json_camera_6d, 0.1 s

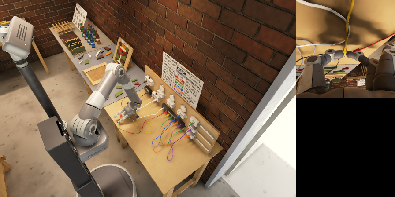R -195 139 1773, -36 39 85, -75 43 -51, 6, tips 0 -17 158, 30 118 163, 0 12 160, -30 118 163. Base. Camera 2280, 0 -67 -74
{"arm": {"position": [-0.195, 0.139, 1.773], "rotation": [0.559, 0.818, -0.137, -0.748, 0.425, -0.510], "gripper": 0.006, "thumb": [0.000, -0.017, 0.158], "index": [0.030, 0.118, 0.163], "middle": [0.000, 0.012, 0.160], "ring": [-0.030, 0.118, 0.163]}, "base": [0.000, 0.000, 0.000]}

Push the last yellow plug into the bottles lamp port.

{"arm": {"position": [-0.195, 0.113, 1.750], "rotation": [0.518, 0.841, -0.155, -0.780, 0.390, -0.488], "gripper": 0.000, "thumb": [0.000, -0.013, 0.156], "index": [0.030, 0.118, 0.162], "middle": [0.000, 0.005, 0.156], "ring": [-0.030, 0.117, 0.163]}, "base": [0.000, 0.000, 0.000]}
